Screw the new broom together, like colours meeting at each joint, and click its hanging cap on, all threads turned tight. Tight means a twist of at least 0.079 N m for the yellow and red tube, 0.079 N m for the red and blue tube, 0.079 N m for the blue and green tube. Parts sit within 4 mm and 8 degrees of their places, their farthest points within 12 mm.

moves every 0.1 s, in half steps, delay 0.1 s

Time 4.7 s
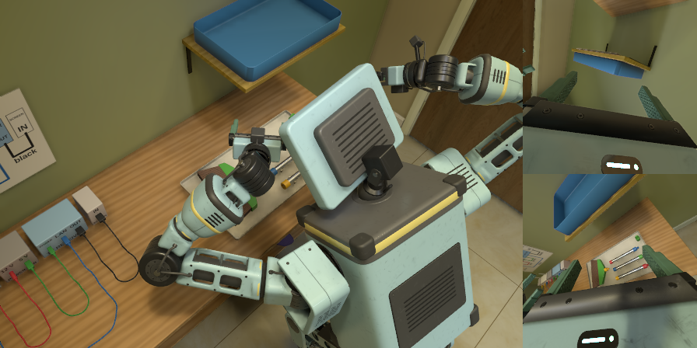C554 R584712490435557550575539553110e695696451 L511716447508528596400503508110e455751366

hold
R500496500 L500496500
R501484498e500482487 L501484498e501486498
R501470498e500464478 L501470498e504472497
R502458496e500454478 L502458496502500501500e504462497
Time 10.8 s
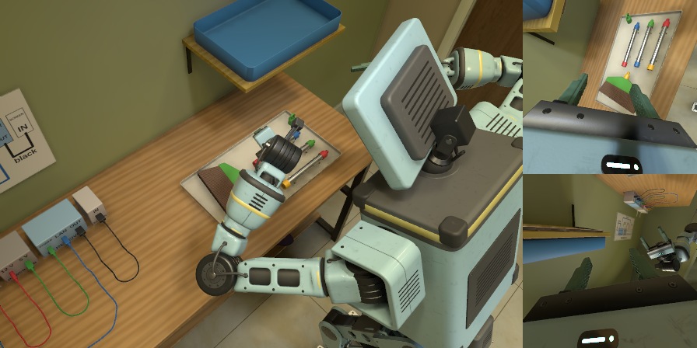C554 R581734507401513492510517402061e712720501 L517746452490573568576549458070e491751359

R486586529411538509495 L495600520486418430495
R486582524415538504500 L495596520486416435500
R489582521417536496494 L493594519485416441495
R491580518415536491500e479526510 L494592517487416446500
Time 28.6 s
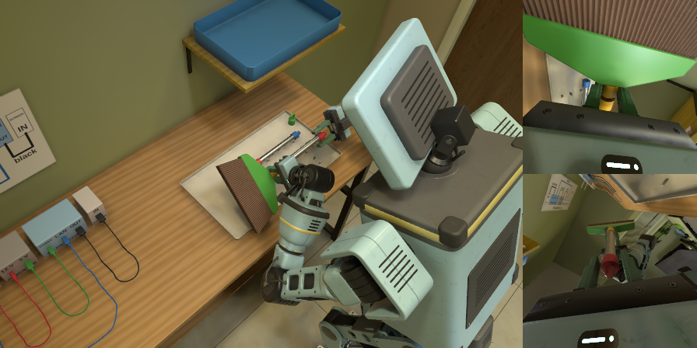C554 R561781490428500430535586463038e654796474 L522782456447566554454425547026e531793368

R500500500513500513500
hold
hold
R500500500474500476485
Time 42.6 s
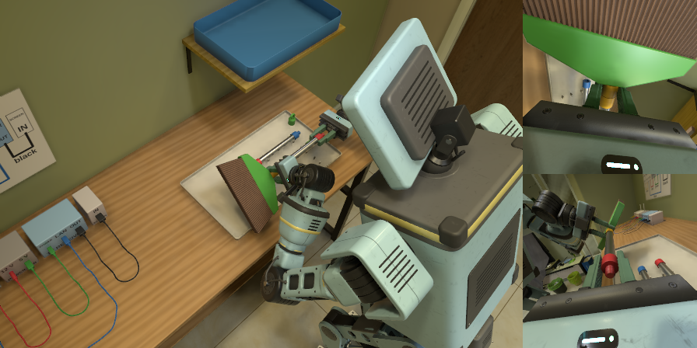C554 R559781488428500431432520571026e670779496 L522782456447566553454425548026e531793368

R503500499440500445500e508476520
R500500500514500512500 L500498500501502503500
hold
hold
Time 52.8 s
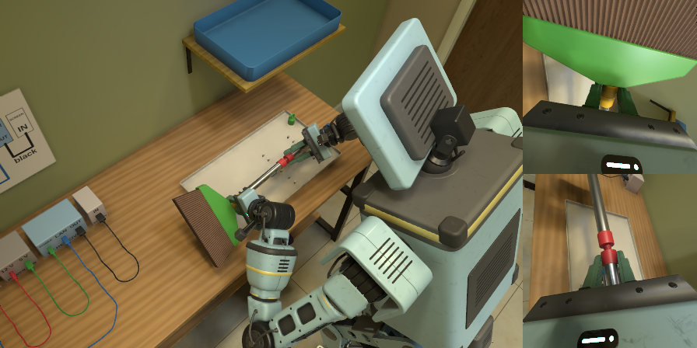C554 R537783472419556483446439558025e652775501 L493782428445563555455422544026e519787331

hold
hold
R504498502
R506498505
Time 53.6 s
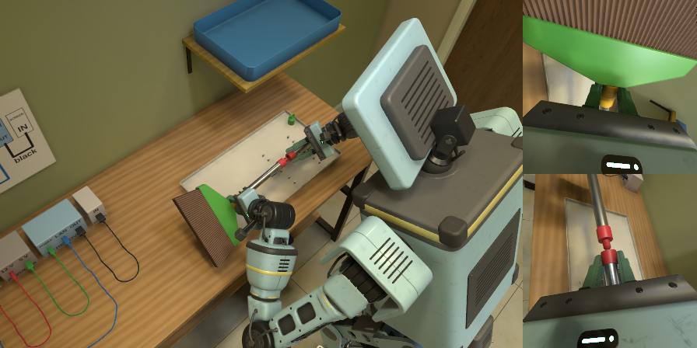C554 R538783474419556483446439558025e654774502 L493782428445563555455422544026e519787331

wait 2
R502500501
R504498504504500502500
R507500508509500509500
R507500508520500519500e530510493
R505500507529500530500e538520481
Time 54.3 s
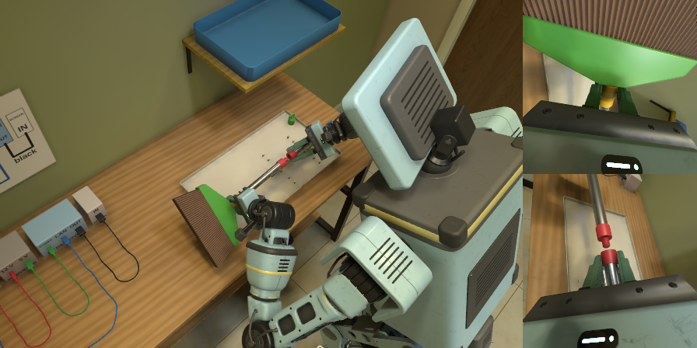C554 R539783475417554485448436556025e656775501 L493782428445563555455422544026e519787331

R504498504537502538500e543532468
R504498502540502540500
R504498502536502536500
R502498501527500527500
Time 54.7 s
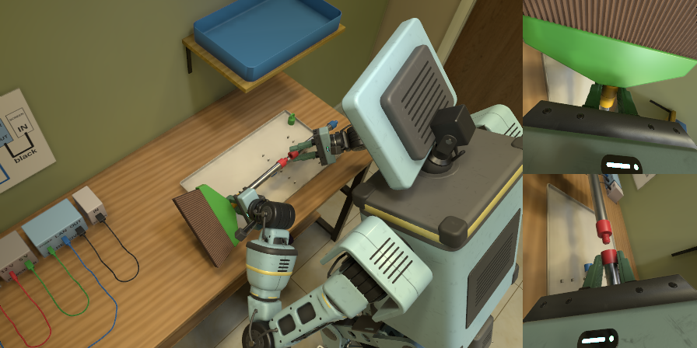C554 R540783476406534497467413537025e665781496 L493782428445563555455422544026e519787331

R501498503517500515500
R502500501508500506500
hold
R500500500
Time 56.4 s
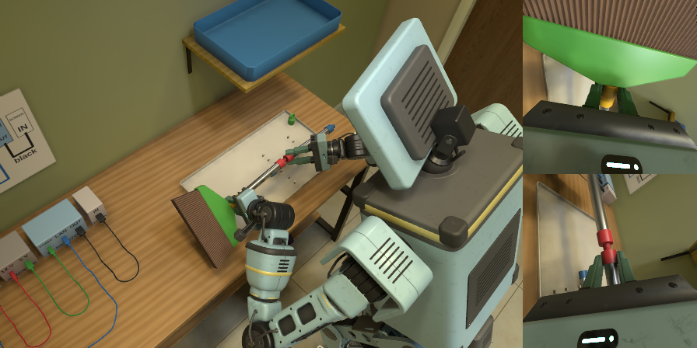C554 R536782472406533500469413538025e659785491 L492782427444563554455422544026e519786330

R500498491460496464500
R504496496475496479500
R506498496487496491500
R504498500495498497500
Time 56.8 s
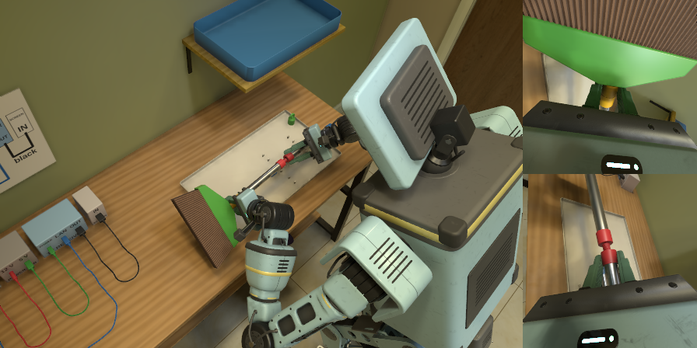C554 R537783472418556486447438558025e652778498 L493782427445563555455422544026e519787330

hold
R502498501
hold
hold
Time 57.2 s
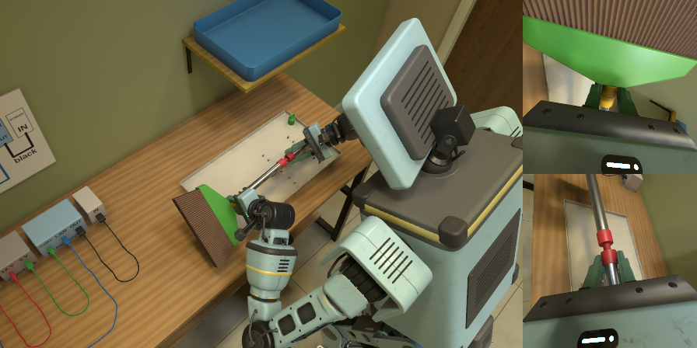C554 R537782472419556485447439559025e652778499 L493782428445563555455422544026e519787330

R504500502
R504500504
R506500505
R506500505
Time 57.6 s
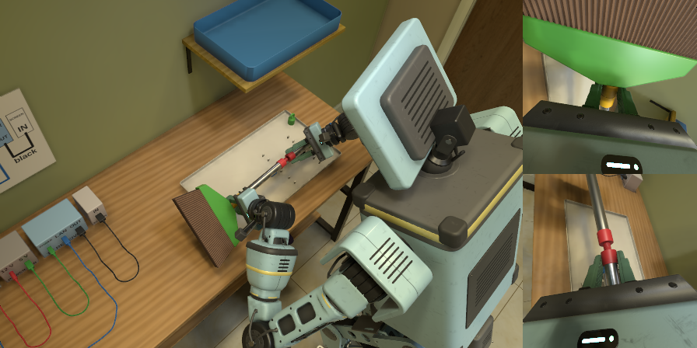C554 R538782473419556484447439559025e653777499 L493782428445563555455422544026e519787331

hold
hold
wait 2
R501500503502500501500
R504500504504500504500
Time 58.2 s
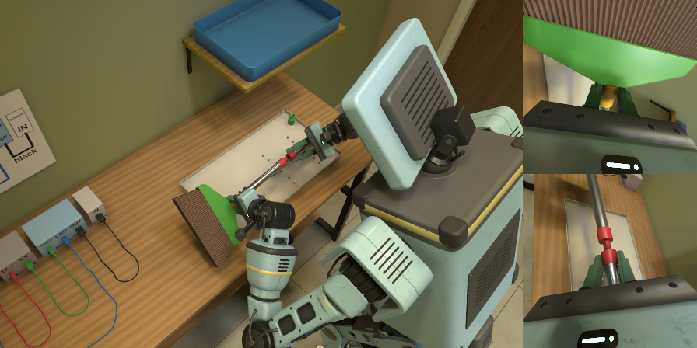C554 R538782473419556484447439559025e654777499 L493782428445563555455422544026e519787331

R508500506509500509500
R507500508520500519500
R505500507530502529500e540518482
R504500504538502537500
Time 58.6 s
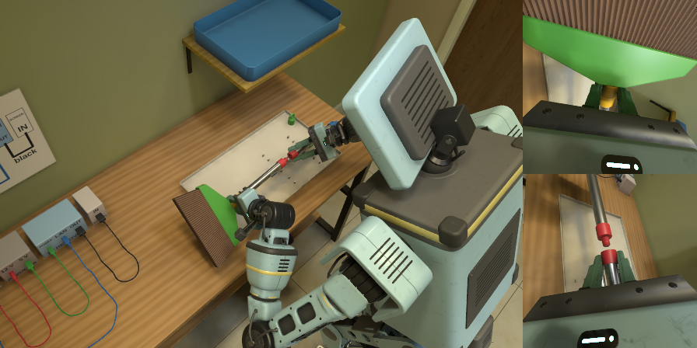C554 R540783475412546492456425550025e660779497 L493782428445563555455422544026e519787331

R503498504540500540500
R504498502536500536500
R504496502527502527500
R502498501516502517500
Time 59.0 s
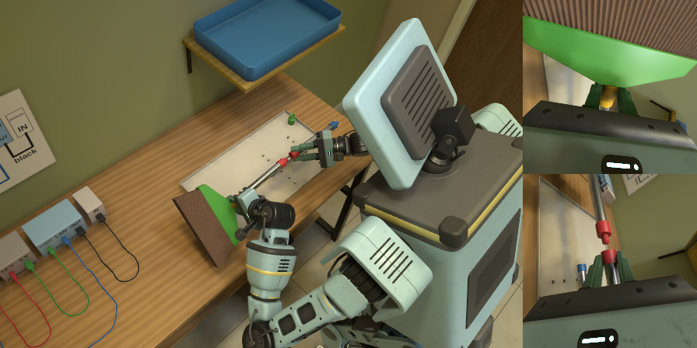C554 R540782475403523501478407528025e668786489 L493782428445563555455422544026e519787330

R500500500507500508500
hold
hold
hold
hold
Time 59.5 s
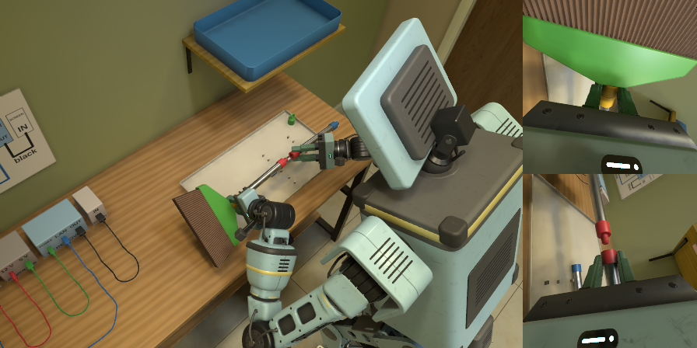C554 R540782475402520502481405525025e669787487 L493782428445563555455422544026e519787330

hold
R495500497
R488502492503500499500
R482502487
R480502486501498498500
R482500487e477502502
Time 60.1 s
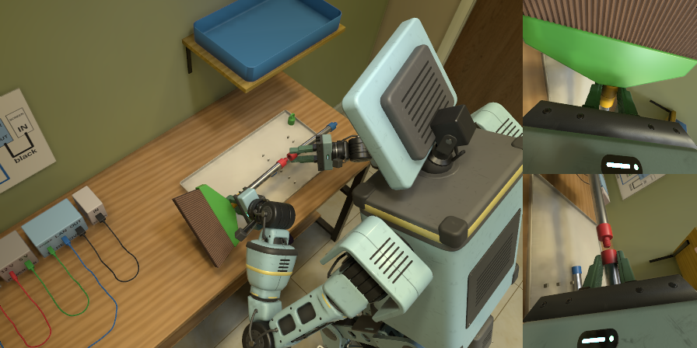C554 R538783474402520502481405524025e666788486 L493782428445563555455422544026e519787331

R485500486496500494500e476500504
R489502490479500479500e469486522
R496500496462500463500e461466543
R499502497454500453500
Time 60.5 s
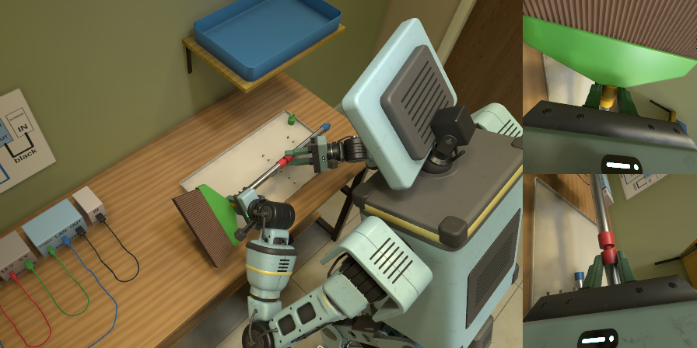C554 R535783471405531498471410533026e659785491 L493782427444563555455422544026e519787330

R501500498453500452500
R504500502462500463500
R506498505475502479500
R508498506487502491500
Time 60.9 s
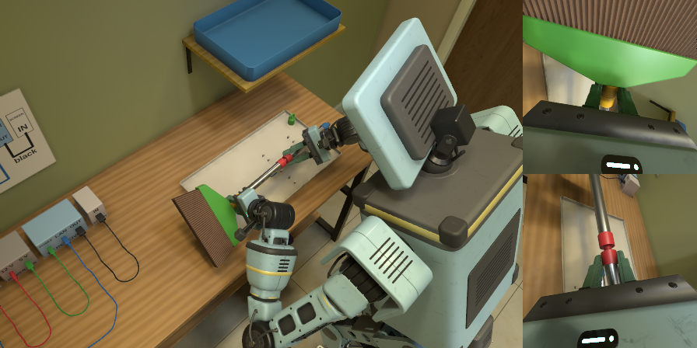C554 R535783471417554486448434554025e651779497 L493782428445563555455422544026e519787330

R506496510
R506498510499502502500
hold
hold
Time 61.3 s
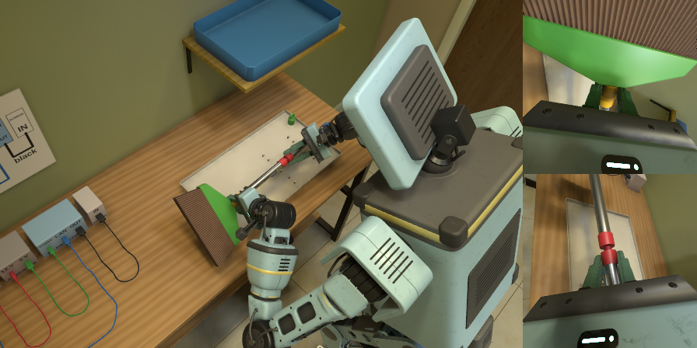C554 R536783472420557483444439557025e651778498 L494782428445563555456422544026e520787331

R500500500500500500500
hold
hold
hold
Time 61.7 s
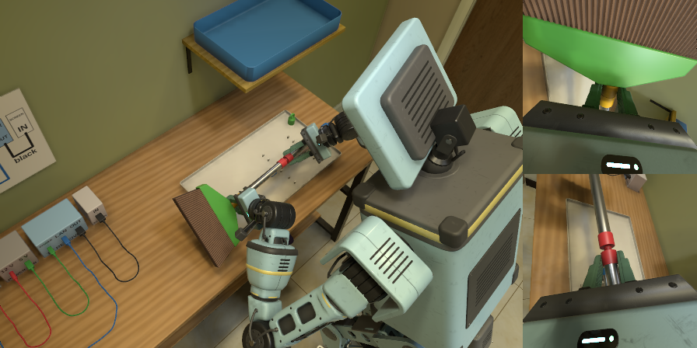C554 R536783471420558483444440557025e650778498 L493782428445563555455422544026e519787331

hold
R500500500
hold
hold
hold
R500500500
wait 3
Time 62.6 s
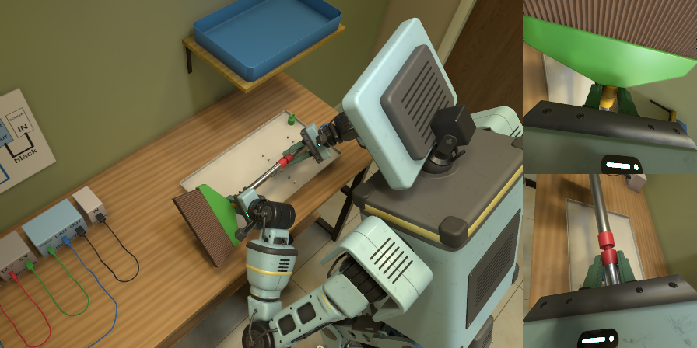C554 R536784471420557483444439557025e650778497 L493782428445563555456422544026e519787330

hold
R504498504
R506496510499502502510
R504496509499502502504
R502496505499502502527
R510500507
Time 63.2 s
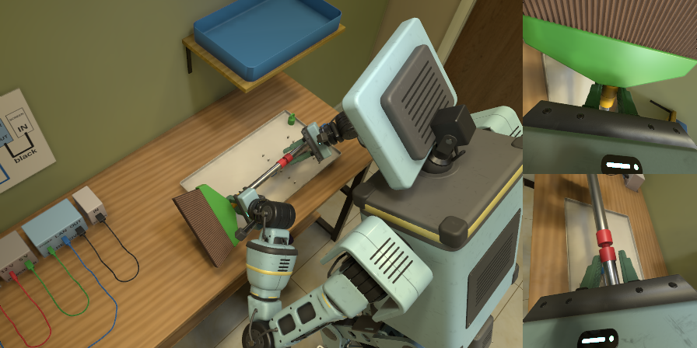C554 R536783472419557484445439558036e651778498 L493782428444563554455422544026e519787331

R525500521500500500520
R547500544
R563498561 L502498501503500499500
R574500571499500502500e595458525
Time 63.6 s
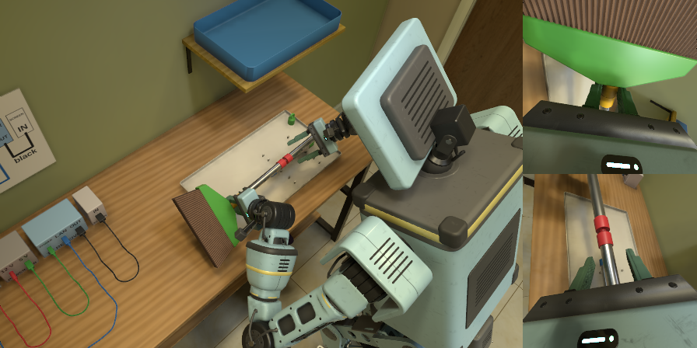C554 R545783481420557484445439558056e662775501 L493782428445563555456422544026e519787330

R578500573
R579504575493494505500
R574506575487486512500e588466495
R555506564482478518500e553506475
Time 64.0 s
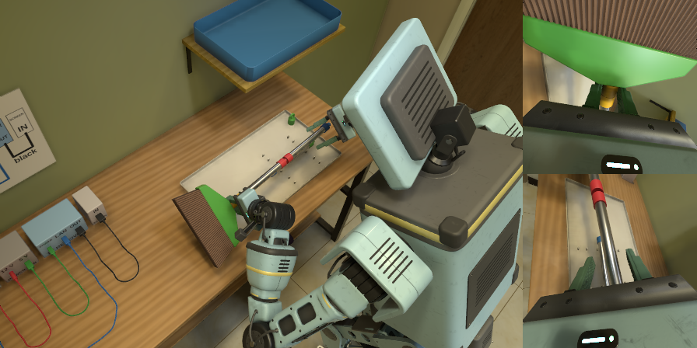C554 R562784497418553477445439558056e683765503 L493782428445563555455422544026e520787330

R534504539477472524500e511548461 L500498500
R520502523471468530500e475570456
R510502512466460537500e445570461
R504496502462456541500
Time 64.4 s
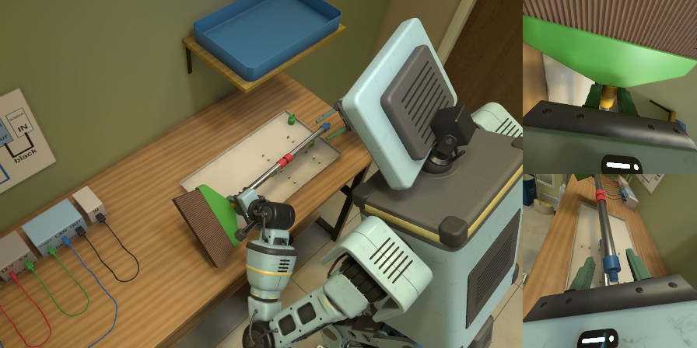C554 R567785504418528449444440557056e680777495 L493782428445563555455422544026e519787330

R500494496466462537500
R498496495475472528500
R497496496487484516500
R499498497495492506500
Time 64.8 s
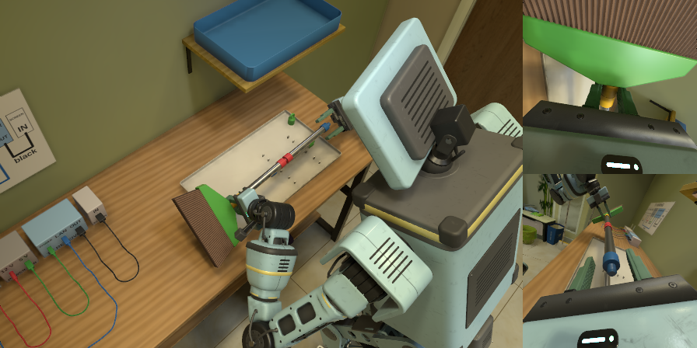C554 R567784503429499430445439557056e666783493 L493782428445563555455422544026e520787330

hold
hold
R498500499525498521491
R498500499550498547489
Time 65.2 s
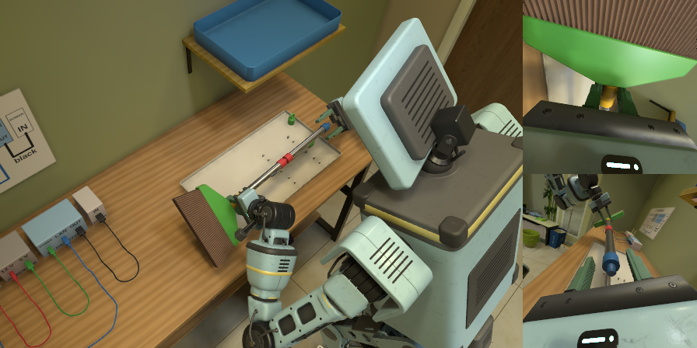C554 R567784503430499429447433552051e665783493 L493782428445563555455422544026e520787330

R498500499567498567500
R498502499576500576497
R498500499580502581500
R498500499580502582500
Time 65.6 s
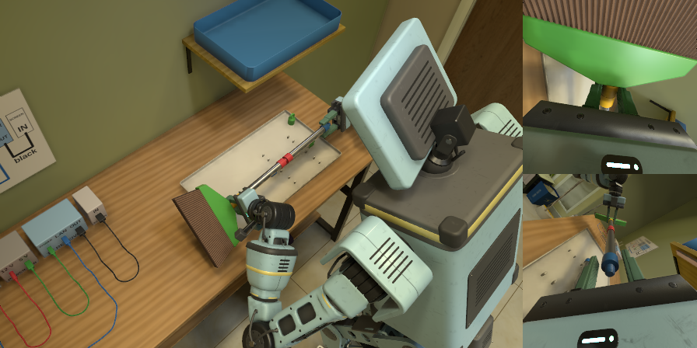C554 R567784503431499428495400506042e661787489 L493782428445563555455422544026e520787330

R500500500580500582500e484510487
R500502500580500581496
R500500500571502572500
R500500500553502556485
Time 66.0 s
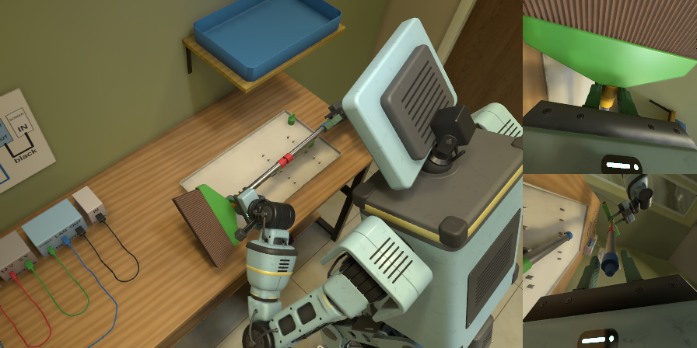C554 R567784503431500428548426454038e658789486 L493782428445563555455422544026e520787330

R500498500510500512500
R500500500466498465500
R500500500437498433500
R500500500422500419500
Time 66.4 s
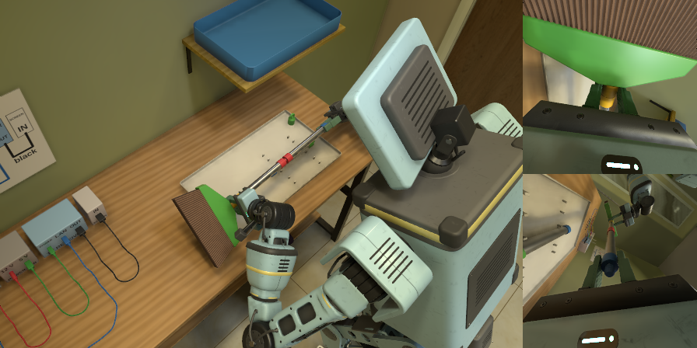C554 R567784503431499428536413467026e658788487 L493782428445563555455422544026e520787330

R500500500418500414500
R500502500418500414500e521484520
R500500500418500414500
R500500500416500413500
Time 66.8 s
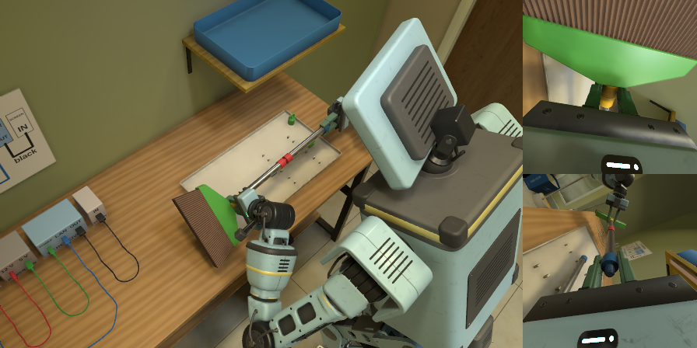C554 R567784503431499428482403518026e661786490 L493782428445563555455422544026e520787330

R498500499415500415500
R498500499417500416500
R500500500418500414500e518476522
R500500500418498414500
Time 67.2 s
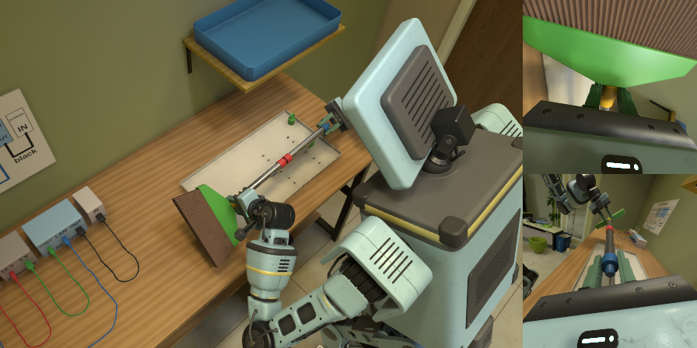C554 R566784502431500428432468565026e665781495 L493782428445563555456422544026e519787330

R500500500417500416500
R500502500415500415500
R500500500416500413500
R500500500420500415500e515472523
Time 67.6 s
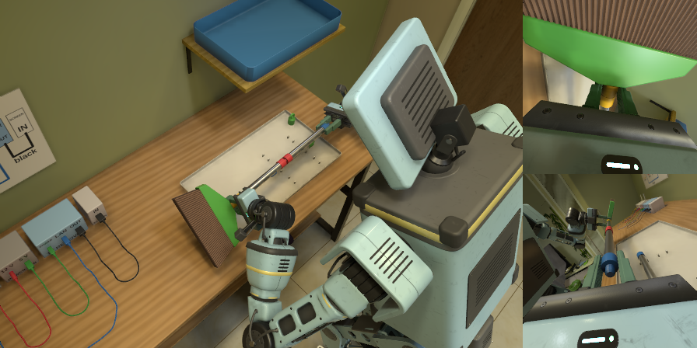C554 R566784502431499427438553558026e667777499 L493782428445563555456422544026e520786330

R500500500429500424500
R500500500445502441512
R500500500490502488500
R500502500536502536500
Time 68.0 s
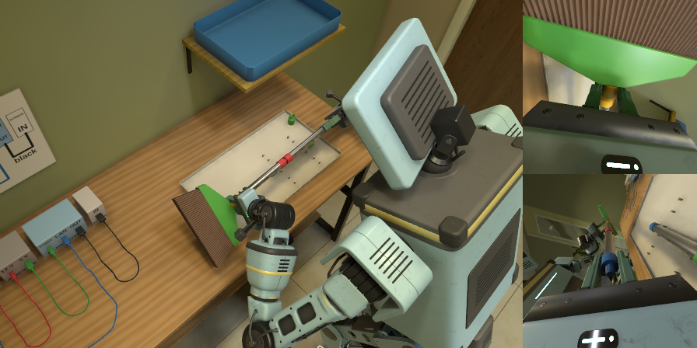C554 R566784502431499428464587533038e669773501 L493782428445563555455422544026e519787330

R498500499565502566500
R500500500579502580500
R500500500583502584500
R500500500584502587500e490520484
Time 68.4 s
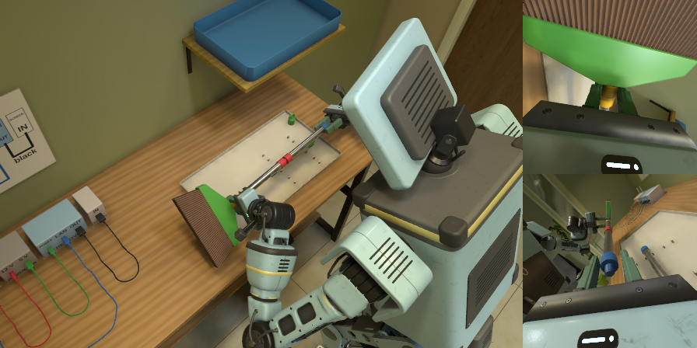C554 R566784502431499428431530566038e667778497 L493782428445563555455422544026e520787330

R500500500584500587500
R500500500585500585500
R500500500585502585500
R500498500584502587500
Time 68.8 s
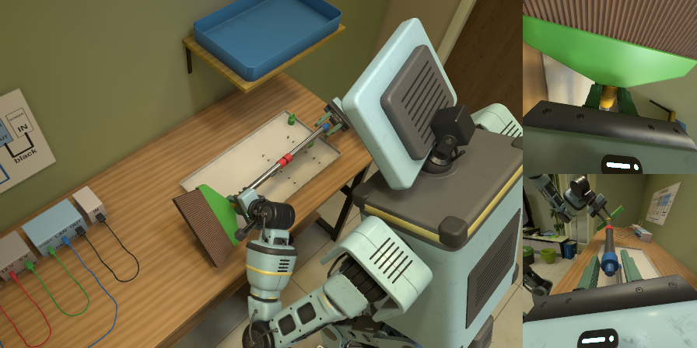C554 R566784502431500428440444558038e664783493 L493782428445563555455422544026e519787330

R500500500584500587500
R500500500584500587500
R500500500585500585500e485512486
R500500500585502585500
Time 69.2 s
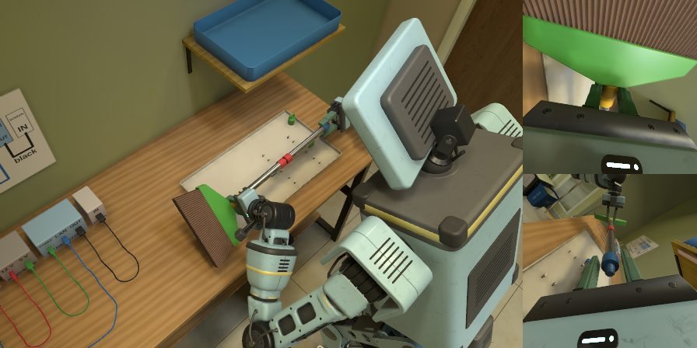C554 R566784502431499428486402515038e661786490 L493782428445563555455422544026e519787330

R501500498584502587500
R501500498582500586500
R500498500585500585500
R499498502585502585500
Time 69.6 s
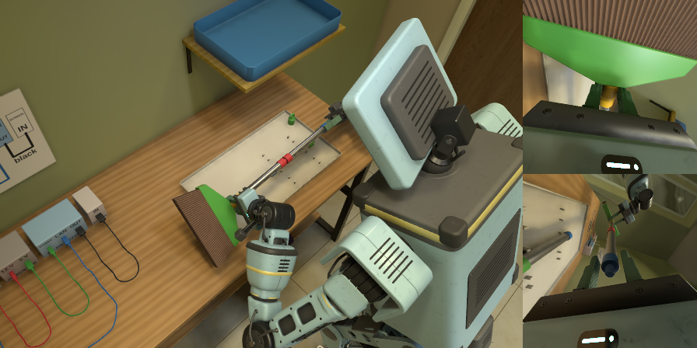C554 R566784502431499428552430451038e657789485 L493782428445563555455422544026e520787330

R500500500584502587500
R498500499584500587500e487506491
R500500500585500585500
R500500500585502585500
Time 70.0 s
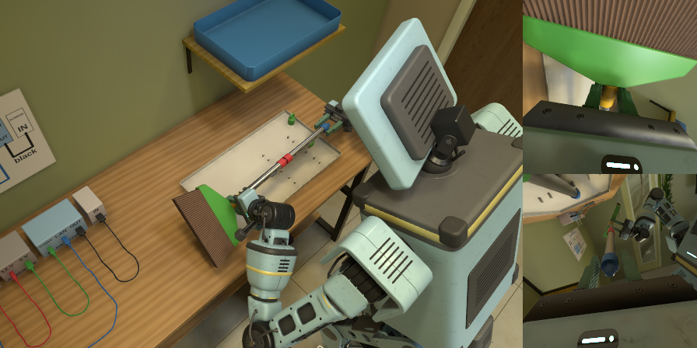C554 R566784502431500428572511431038e653791483 L493782428445563555455422544026e519787330

R500500500584502587500
R501500498581500583500
R500500500574500575500
R500498500561502562500
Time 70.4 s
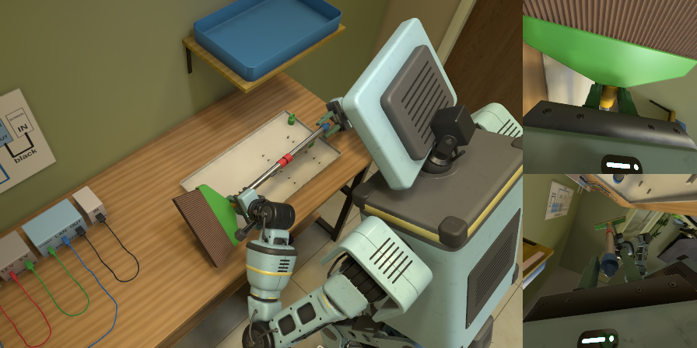C554 R566784502431499428542581460038e650792480 L493782428445563555455422544026e519787330

R500500500536502536500
R500500500513500513500
R500500500
hold
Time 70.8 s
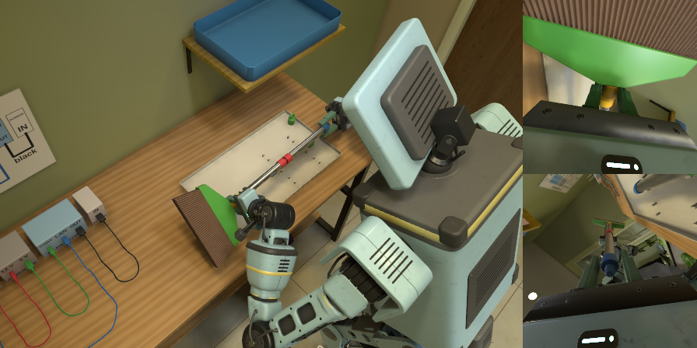C554 R566784502431500428527593474038e649793480 L493782428445563555455422544026e519787330

R500500500496500496485
R500500500475500474500
R500500500451500451500
R500500500433500433500
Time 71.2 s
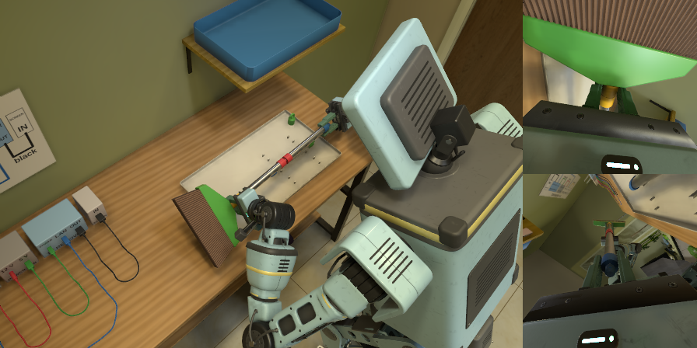C554 R566784502431500428543580458026e650793480 L493782428445563555455422544026e519787330

R500500500421498420500
R500500500417498416500
R500498500416500413500
R500500500416500413500e522492513
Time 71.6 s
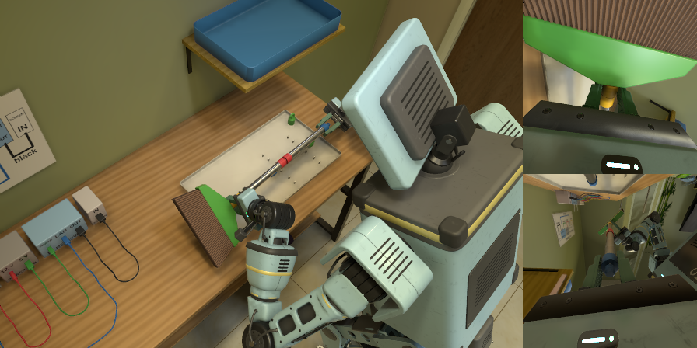C554 R566784502431500427572508431026e653791483 L493782428445563555455422544026e519787330

R500500500416500413500
R500500500416500413500
R500500500416502413500
R498500499416502413500
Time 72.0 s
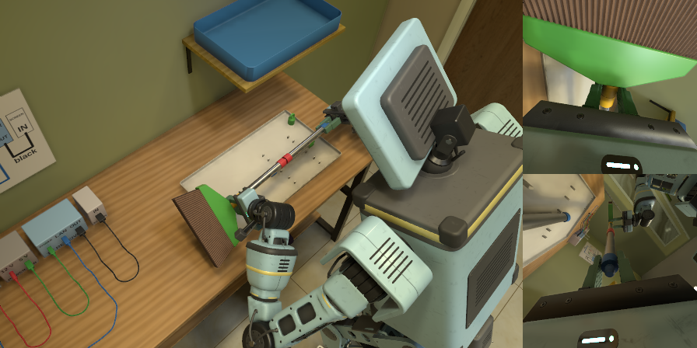C554 R566784502431499427550427453026e657789486 L493782428445563555455422544026e519787330

R500502500418500414500
R500500500418500414500
R500502500416500413500e523482521
R500500500416500413500
